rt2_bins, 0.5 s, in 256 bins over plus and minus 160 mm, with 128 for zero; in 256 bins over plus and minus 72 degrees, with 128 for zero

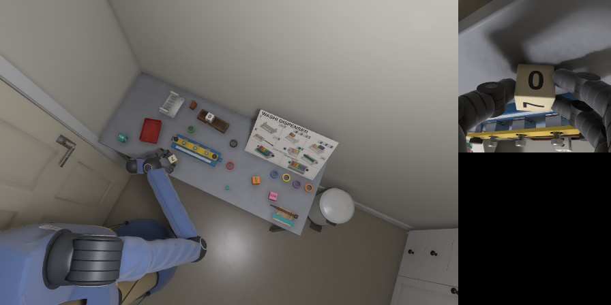R 554 -290 34, 35 -50 -79, 82 57 -1, 34, tips 0 -29 176, 15 28 178, -15 28 178. Base. Camera 138 -587 1593, 29 -2 -96, 4 -100 3

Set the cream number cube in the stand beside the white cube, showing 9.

0 127 127 178 131 125 125 223 128 128 128 128 128 128 128 128 128 128 128 128
